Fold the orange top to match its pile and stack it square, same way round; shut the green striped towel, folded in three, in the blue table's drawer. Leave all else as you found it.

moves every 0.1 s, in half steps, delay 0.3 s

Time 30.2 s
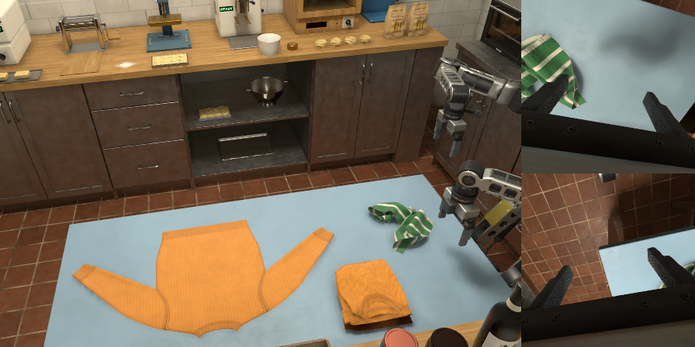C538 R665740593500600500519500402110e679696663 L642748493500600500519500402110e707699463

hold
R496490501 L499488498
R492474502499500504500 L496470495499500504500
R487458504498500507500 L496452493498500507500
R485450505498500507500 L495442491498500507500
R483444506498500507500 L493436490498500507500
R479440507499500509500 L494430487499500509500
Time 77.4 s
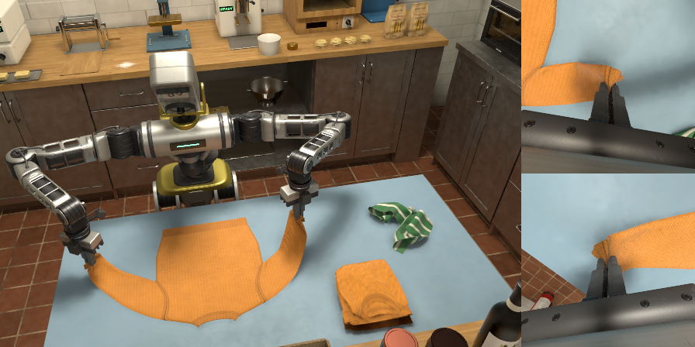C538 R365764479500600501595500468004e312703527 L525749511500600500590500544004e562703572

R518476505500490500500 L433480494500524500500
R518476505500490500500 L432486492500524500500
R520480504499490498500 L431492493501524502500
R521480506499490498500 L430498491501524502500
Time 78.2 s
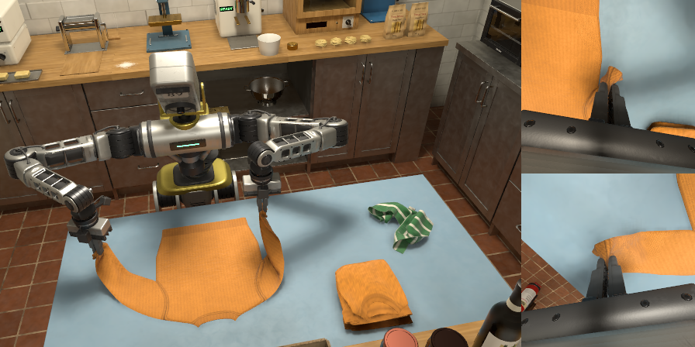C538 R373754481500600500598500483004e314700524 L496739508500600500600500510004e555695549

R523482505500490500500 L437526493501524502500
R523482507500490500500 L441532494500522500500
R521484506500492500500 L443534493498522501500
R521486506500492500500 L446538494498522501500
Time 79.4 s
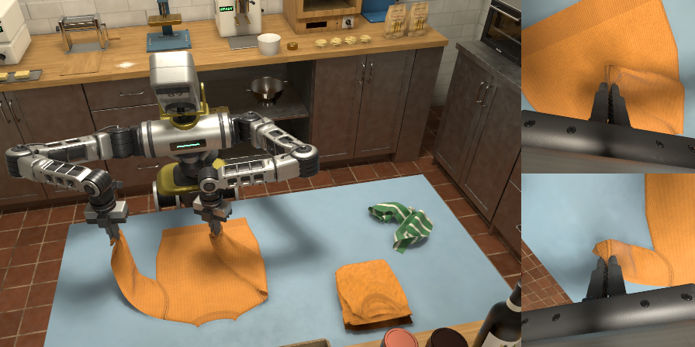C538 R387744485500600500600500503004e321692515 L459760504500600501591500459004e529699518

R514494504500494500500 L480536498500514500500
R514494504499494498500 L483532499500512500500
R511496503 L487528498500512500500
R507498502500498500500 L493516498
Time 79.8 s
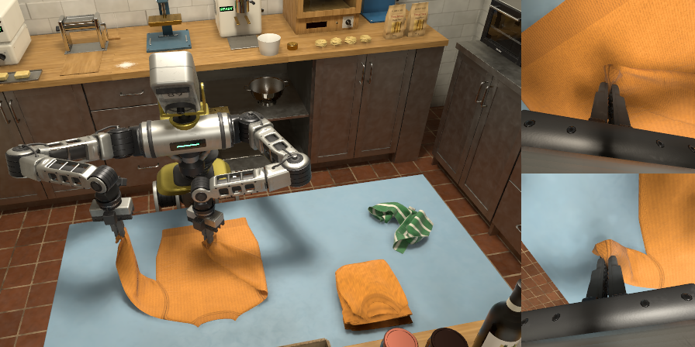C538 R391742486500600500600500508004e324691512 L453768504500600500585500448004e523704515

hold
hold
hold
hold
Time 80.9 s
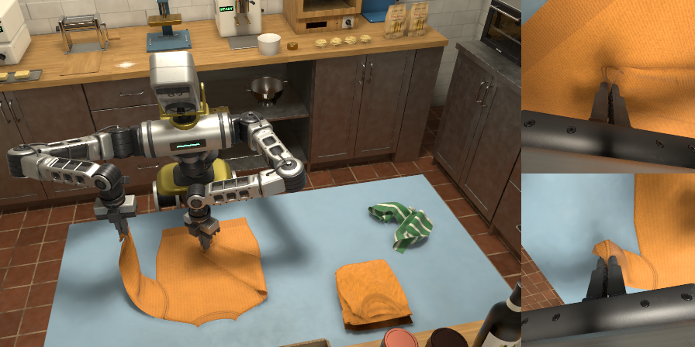C538 R393741487500600500599500511004e325690511 L450774504503600497581496441004e518707512

L495496504481500475511
L493496504489500485500
L492498507496500495515
L494498506
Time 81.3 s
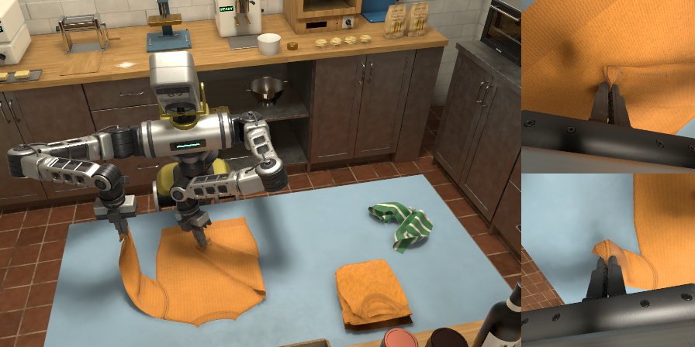C538 R393741487500600500599500511004e325690511 L448773505524595482577470444004e504702508

L494498506500500500515
L495496504
L496494501503500501500
L496488501504496507500
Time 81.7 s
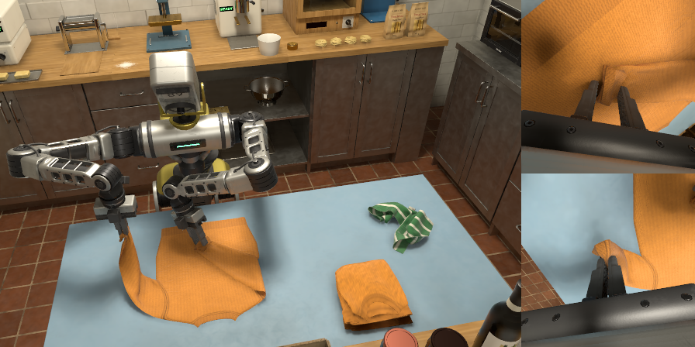C538 R393741487500600500599500511004e325690511 L446773506531592477575461446030e497701507

L499478503508492512503
L499466503509490514500
L499458503509490514500
L500454500509490514500
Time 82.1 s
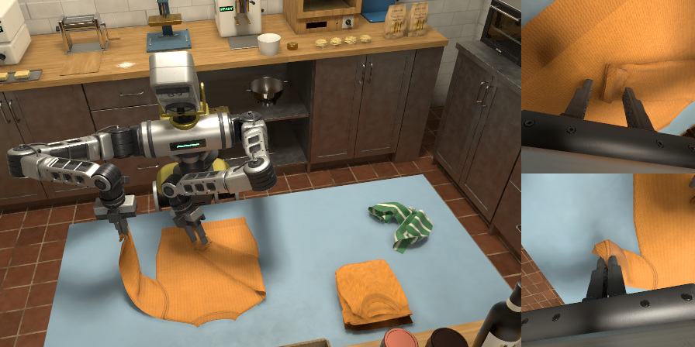C538 R393741487500600500599500511004e325690511 L445771507529593479576464446045e498701507

L504452499509488514500
L512454492505482515500
L525456481500478515503
L546454466499476515500
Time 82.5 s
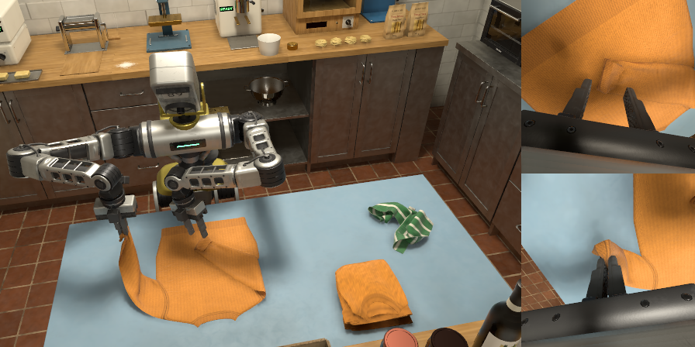C538 R393741487500600500599500511004e325690511 L445762507520597487583476450048e505698509

L561452455499476515500
L573456447498476513500
L578462441498476513500
L574470443498476513500
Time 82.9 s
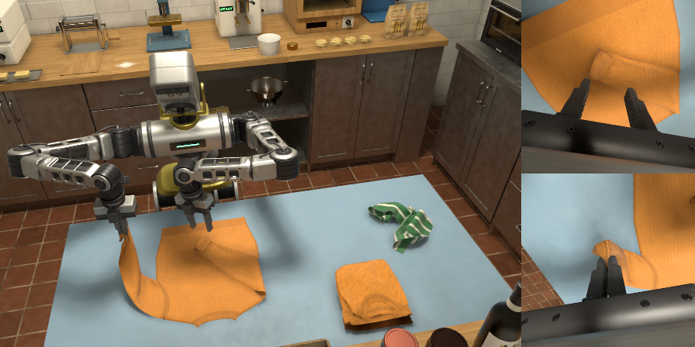C538 R393741487500600500599500511004e325690511 L451752503510599491592487464051e517695513

L568480444498476513500
L563492446498478507500
L557498450496480501500
L552502452496480499500e515498514
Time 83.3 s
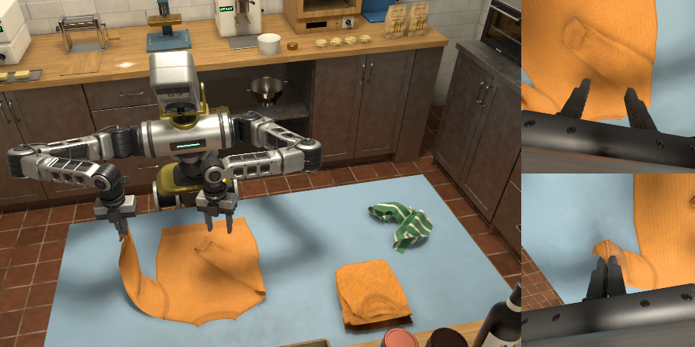C538 R393741487500600500599500511004e325690511 L467743491501600491598497481051e533695522

L552504452496480499500
L551504450496480499500
L547506451497480499500
L545510452497478499500
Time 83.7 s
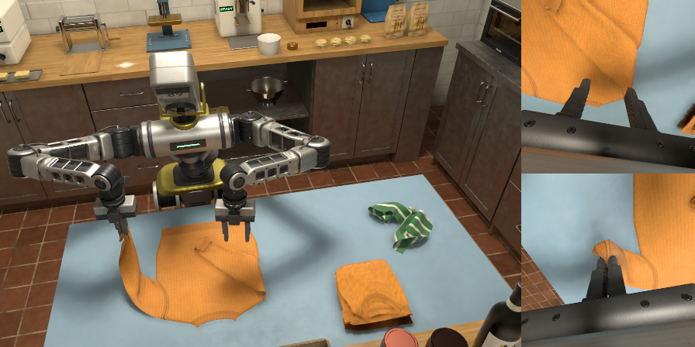C538 R393741487500600500599500511004e325690511 L479742481499599489600501496051e539696527

L542512455496480499500
L527508472
L508502491498496501500
hold
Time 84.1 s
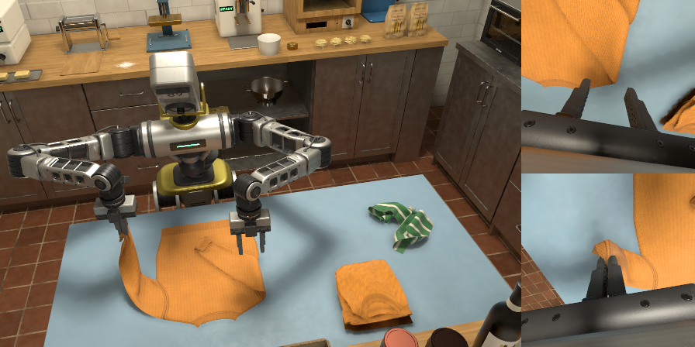C538 R393741487500600500599500511004e325690511 L491744468501599486599500514051e540697528

hold
R516494505500494500500
R530488509500488500500
R540488512500484500500
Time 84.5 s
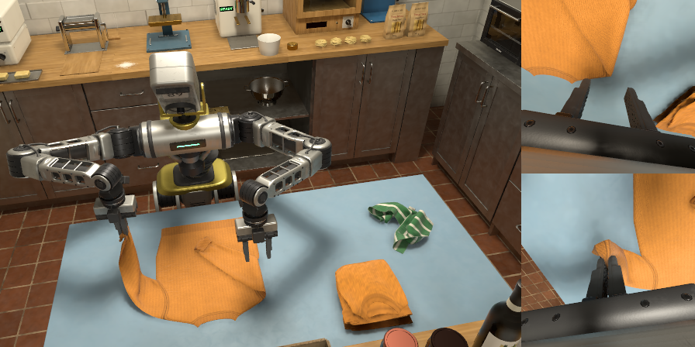C538 R393741487500600500599500511004e325690511 L494745465502599485598501519051e540698528

R546490513502484499500
R550494513502482499500
R553498514500480500500e543480471
R558502517500480500500e549482470
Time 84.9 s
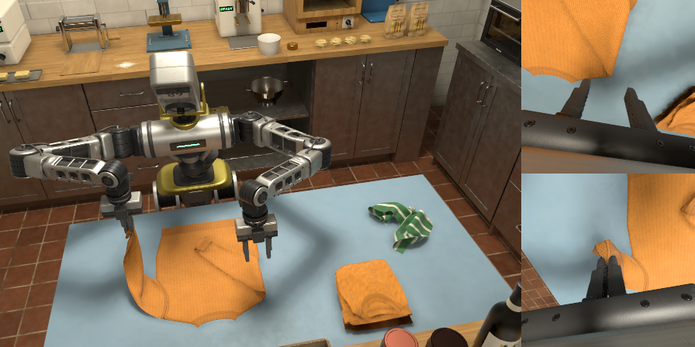C538 R399739489500600500598500518004e329688508 L494745465502599485598501519051e540698528

R560506516500478500500e553488468
R562512518499478498500e555490470
R562516518499476498500
R562522518500476500500
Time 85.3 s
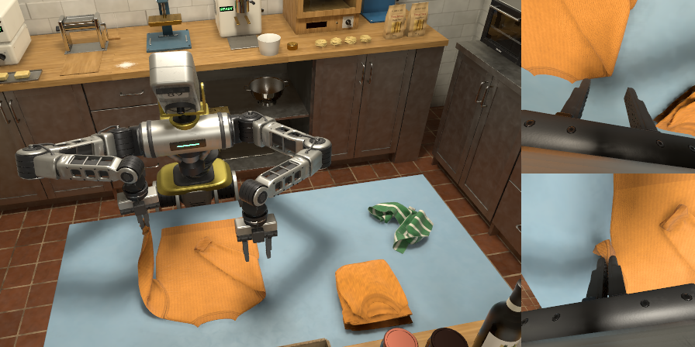C538 R411739492499600500595500532004e339684501 L494745465502599485598501519051e540698528

R562528518500476500500
R560534516499476498500
R558538517499476498500
R553542514500476500500e562514482
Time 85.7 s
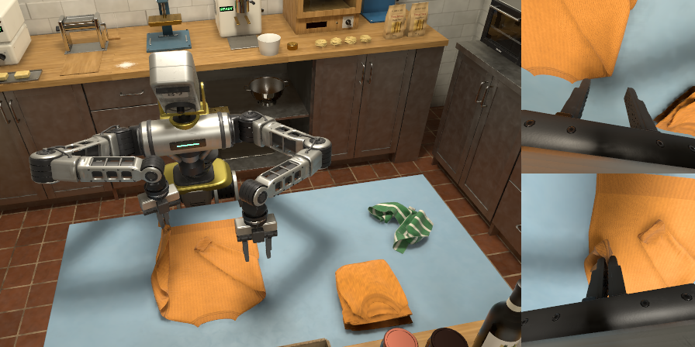C538 R424742496499600500588500548004e353683494 L494745465502599485598501519051e540698528

R550546513500476500500e558516485
R546548513501476497500e553522487
R542548512500478500500e549526488
R535546512500480500500e546526492
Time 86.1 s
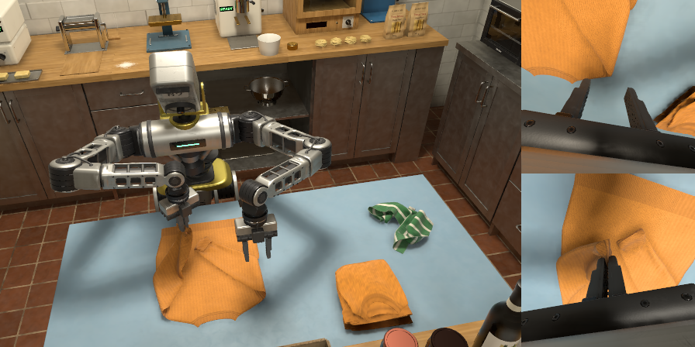C538 R437751500499600500577500563004e367686489 L494745465502599485598501519051e540698528

R530546509500480500500
R527542506499482498500
R523540507499484498500
R519536507500484500500
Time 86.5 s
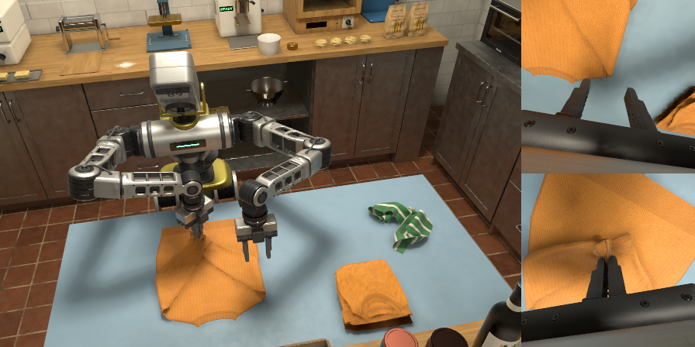C538 R446760502499600500567500574004e378691487 L494745465502599485598501519051e540698528

R514530504500488500500
R509518501500494500500
hold
hold
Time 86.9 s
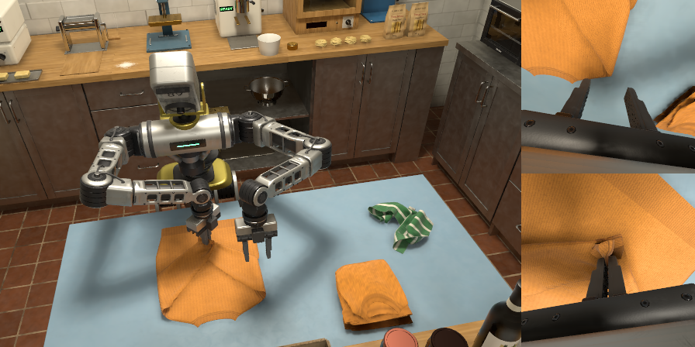C538 R452770504499600500555500583004e385696486 L494745465502599485598501519051e540698528

hold
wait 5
R502500506487498506500
R505498509475498514500
R507498510470500518500
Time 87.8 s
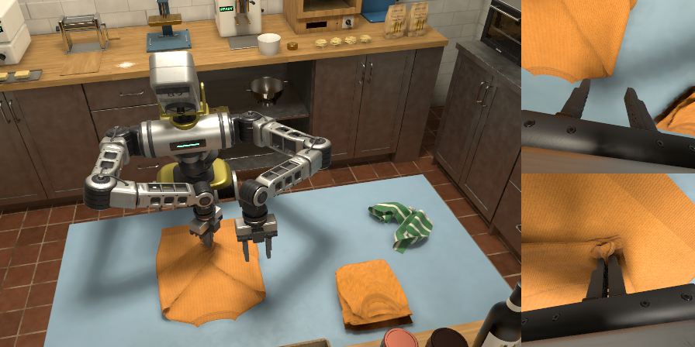C538 R453772504499600500553500585004e386698486 L494745465502599485598501519051e540698528

R507498508470500518500
R504496505470500518500
R503496503472500517511
R504496507483500512500
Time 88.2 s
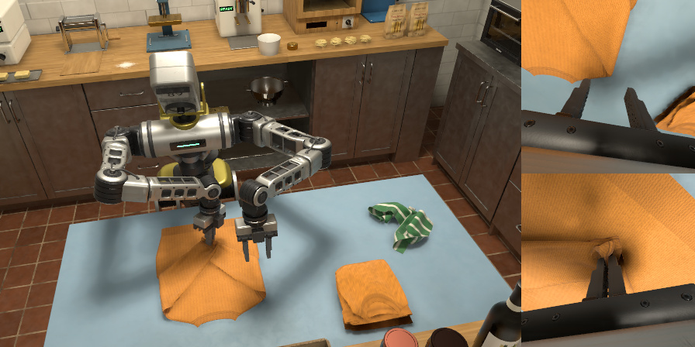C538 R454772506491598485552517584004e396694488 L494745465502599485598501519051e540698528

R505498509495500504516
R504498507
R504498507500498500515
R504496505
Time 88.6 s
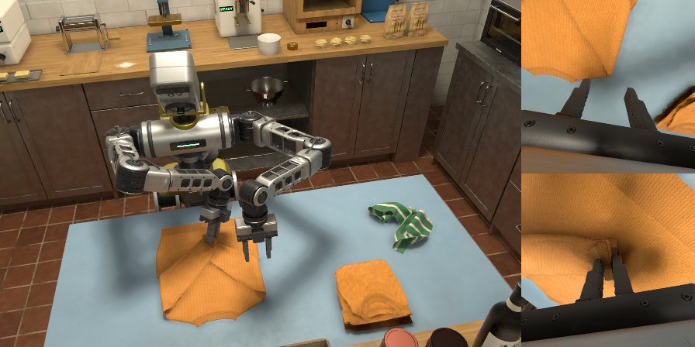C538 R455771507480592467549539578015e409691493 L494745465502599485598501519051e540698528

R502494506502500499500
R501486504507506496500
R501476504512510492500
R502464506513510489500
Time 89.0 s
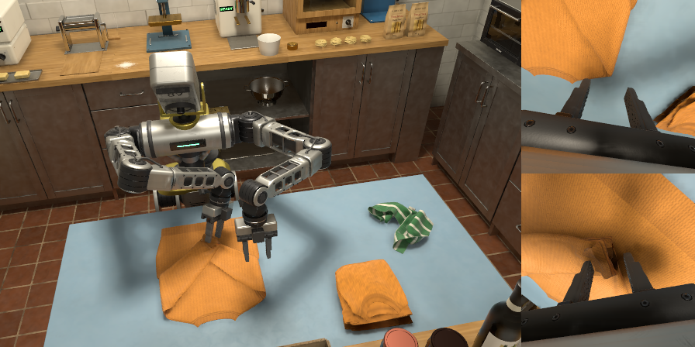C538 R456771509480592467548539578045e410690494 L494745465502599485598501519051e540698528

R504458505513510489500
R503460503513510489500
R503466503513512489500
R505476509512516492500
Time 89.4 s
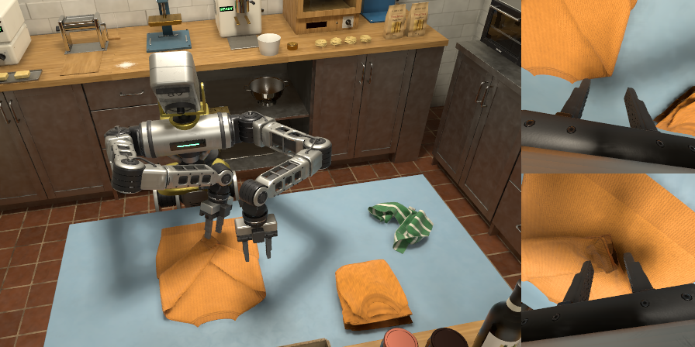C538 R456767510482595473554532578045e405689492 L494745465502599485598501519051e540698528

R511486513508520493500
R518490517506522492500
R524490524508522491500
R531492532508522491500
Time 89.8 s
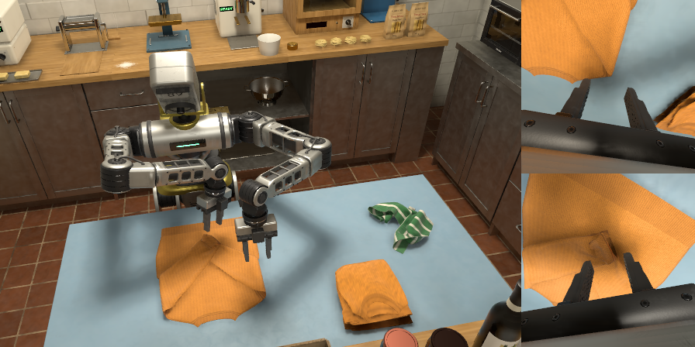C538 R457758511489598486564518575045e399687490 L494745465502599485598501519051e540698528

R537494536506522492500
R544494540506522492500
R548494545506522492500e542494518
R552496551506524492500
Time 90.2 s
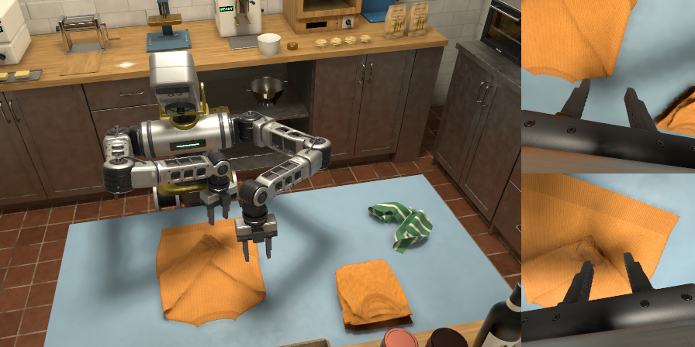C538 R462756516493599493577510563045e402688491 L494745465502599485598501519051e540698528

R551498547506522492500
R531500530504512494500
R509500510
hold
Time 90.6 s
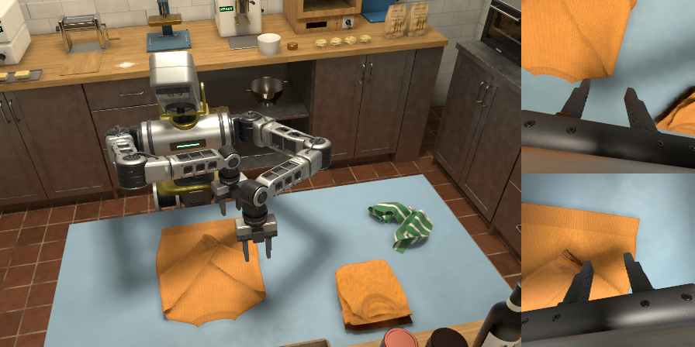C538 R473755526498600498587503549045e411687495 L494745465502599485598501519051e540698528

hold
R500510500500504500497 L501512497502500499497
R503518501500508500494 L503526495504500501500
R503524501500510500500 L504536492506500500500
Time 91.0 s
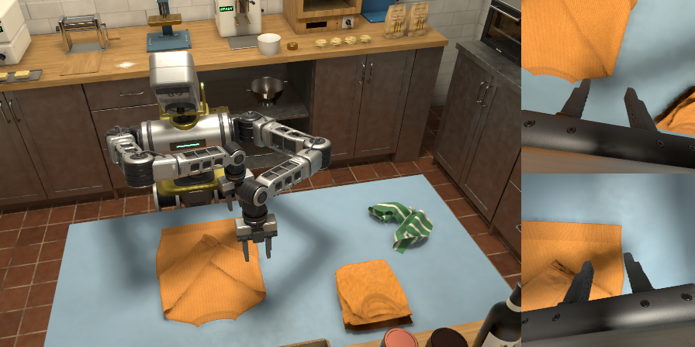C538 R477754530500600500590500544045e414688496 L494745465502599485598501519051e540698528

R502528499500512500496 L504542494506500500495
R503534501500512500500 L504546492506500500500
R505534503500512500497 L506548492509500501497
R504534501500514500500 L506548492509500501500
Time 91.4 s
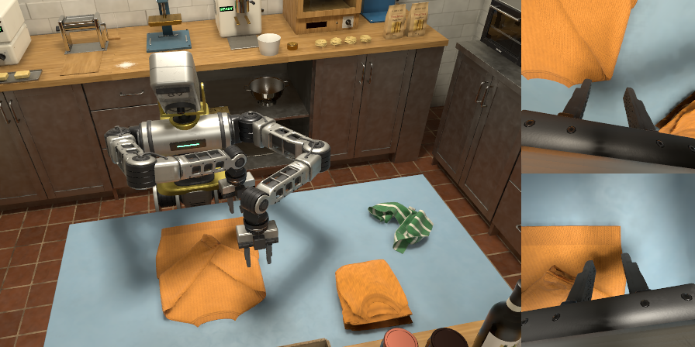C538 R477759530500600500592500539035e415689496 L495751464502599488598500519043e539700527

R503534501500514500496 L504548492507500502500
R503532501500514500500 L504546492506500500500
R503530503500512500500 L504542492506500500496
R503526501500510500500 L503536495506500500500
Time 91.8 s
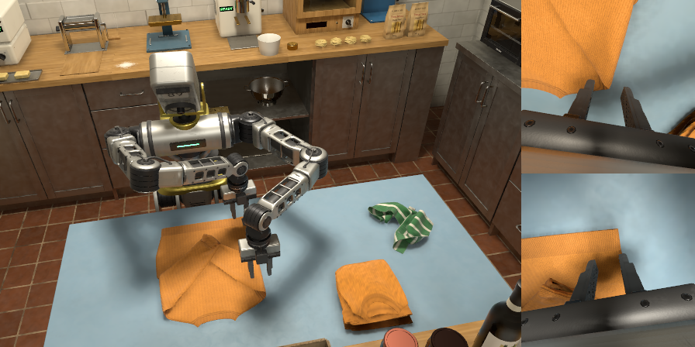C538 R478766531500600500596500529028e417693497 L496761462501600495598500519040e537705524

R503520501500508500500 L503528495504500501500
R502510499 L501516497
R500504500499502498497
L500500500500500500500
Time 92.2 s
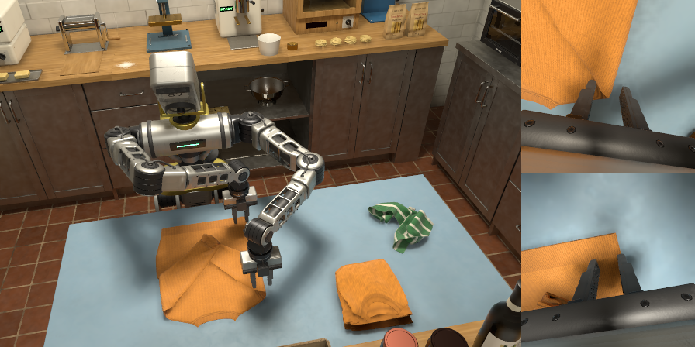C538 R478773531500600500598500520028e418696497 L497770461501600500598499519036e535709522

R500500500500500500500
hold
hold
hold
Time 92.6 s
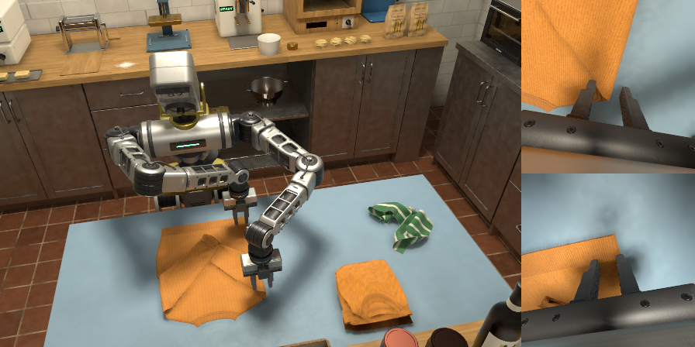C538 R479774531501600500598499519025e419697497 L497771461500600500598500519036e534710522

R498502501 L501504502
R498504501 L499510503
R500508500 L499514504
R500508500503500501500 L499516504
R500508500 L499516504501500502500
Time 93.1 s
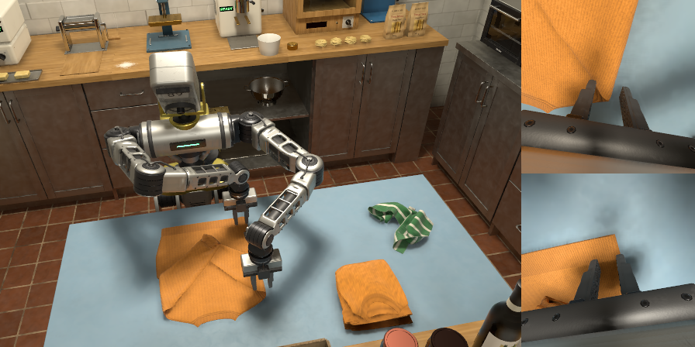C538 R479774531500600500598500519025e419697497 L497772461500600500598500519036e534711522

R498506501 L499512504
L499506503
hold
hold
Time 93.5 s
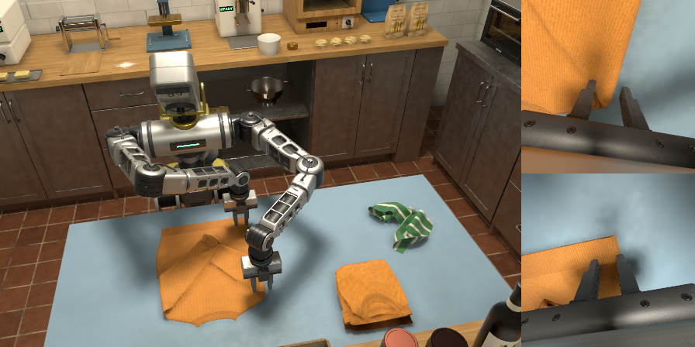C538 R478775531500600501598500519025e419698497 L497775462500600500598500519036e535712522

hold
R500502500 L500502500
R500504500 L500504500
R500504500 L500506500
R502504499 L500508500
R502506499
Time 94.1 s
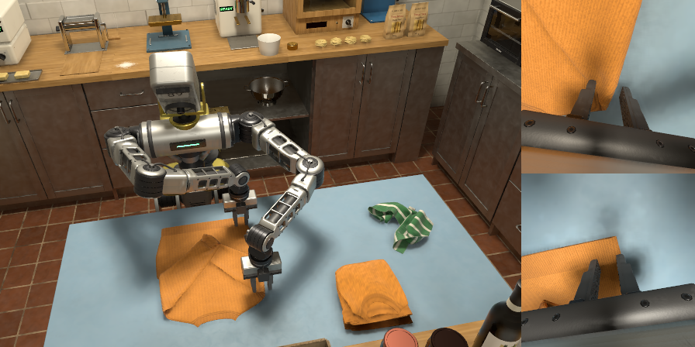C538 R478776531500600501598500519025e419698497 L497776462500600500598500519036e535713523

R500506500
hold
hold
R497504499500500500494 L500508500500500500491
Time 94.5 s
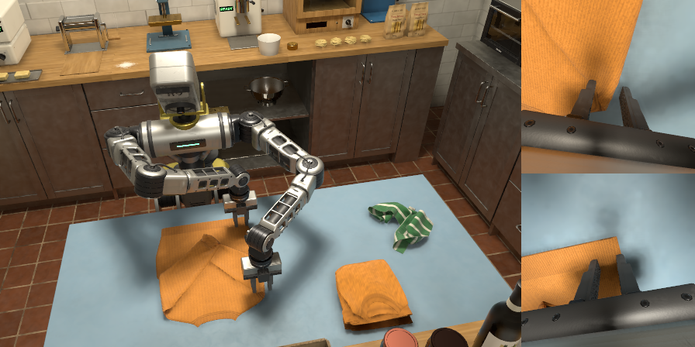C538 R478777531500600501598500519025e419699497 L497776462499600500598501519036e535713523

R496504499 L496508499
R496504499500500500494 L494508500499500498487
R493504498 L492508501
R493504498500500500495 L491508499502500499491
R492506496 L491508499
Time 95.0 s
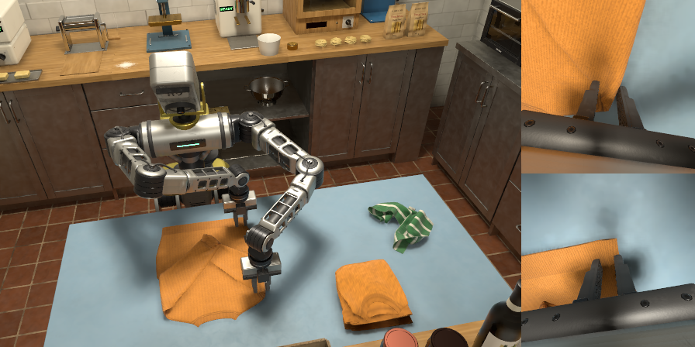C538 R478777531500600500598500519013e419699497 L496776462499600500598501519018e535713522

R492506496500500500495 L491506499500500500495
R491504497 L491506499
R493506498 L494508500
hold
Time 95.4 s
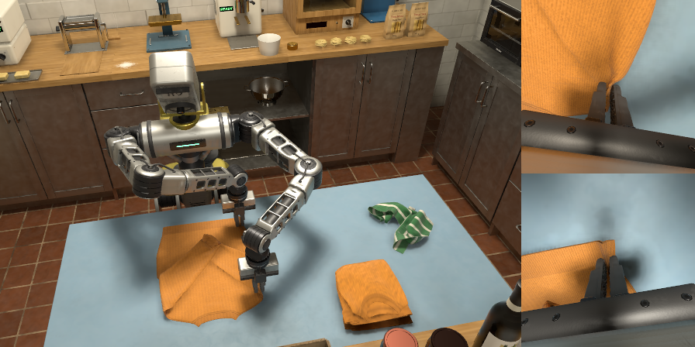C538 R477777531500600500598500519004e418698496 L494776461499600500598501519004e533713521

L498506501
L498506501502500499500
L500508500
hold
hold
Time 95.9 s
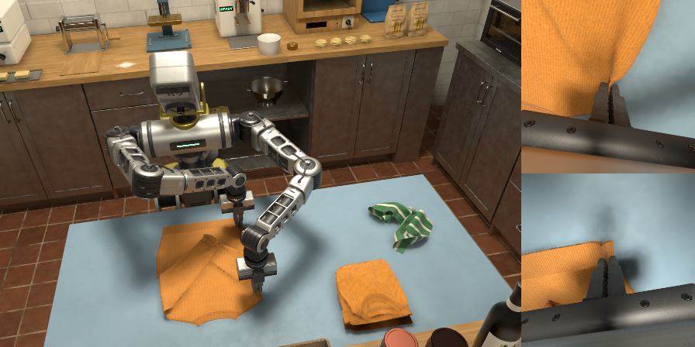C538 R476777531500600500598499519004e417698496 L493776461499600499598501519004e533713521

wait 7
R496500499501500497500 L500502500501500496500
R496494499502500493500 L500494500501500489500
R497488499503500489500 L497488499501500485500
R498484501503500484500 L497484499503500484500
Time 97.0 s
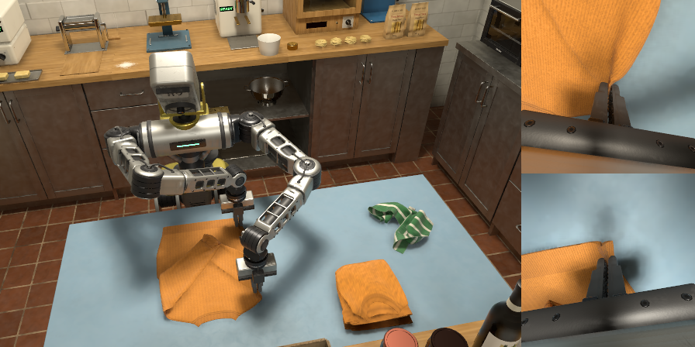C538 R476777531500600500598499519004e417698496 L493776461500600500598500519004e533713521

R496484501503500484500 L495482497503500484500
R494484500503500484500 L493480498503500484500
R492482501503500482500 L491480499503500482500
R489482499504498480500 L489480497504500480500
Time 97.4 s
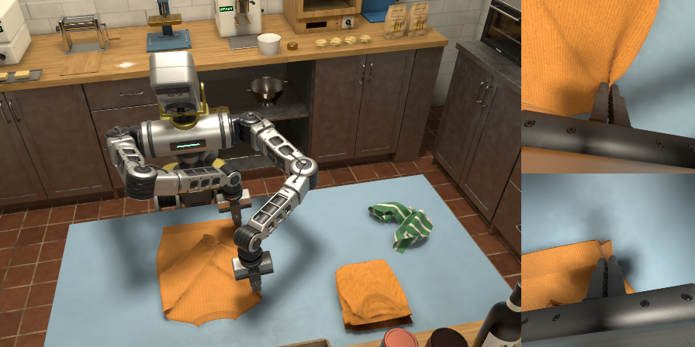C538 R475774531509600502598491519004e412697493 L493774461509600502598491519004e529711518

R489482499504500480500 L486480496504500480500
R487484498504500480500 L484482495503500478500
R485486499503500478500 L482484495503500478500
R482490497505500477500 L477486495505500477500
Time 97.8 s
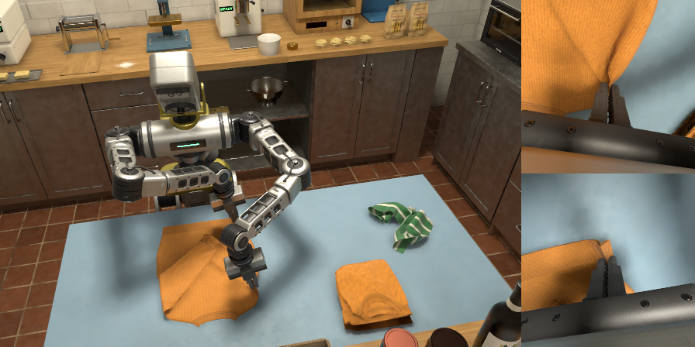C538 R474770531522597505596478519004e404696490 L491770460522597504596477518004e523708514

R482492497505500477500 L477490495505500477500
R480494498505500477500 L477494495503500478500
R480498498505500477500 L475498495503500478500
R480500498503500478500 L475500495505500475500e430498491
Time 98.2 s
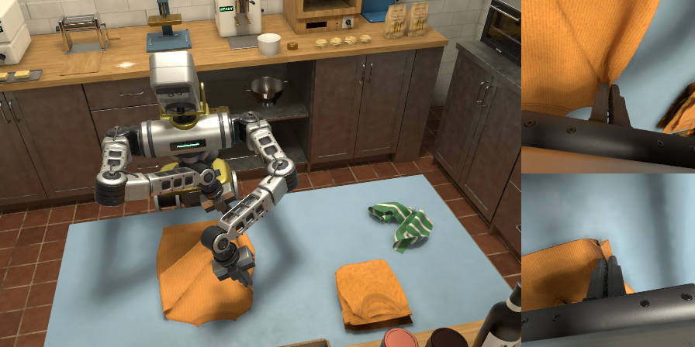C538 R470767530538592508591462518003e392697487 L487766459538592507590461517004e512705510

R482502495503500478500 L477504495505500475500e427500494
R484506497505500477500 L479504494503500478500e432510497
R485508499504500480500 L482508495504500480500e434518498
R487510498502500480500 L484512497503500482500
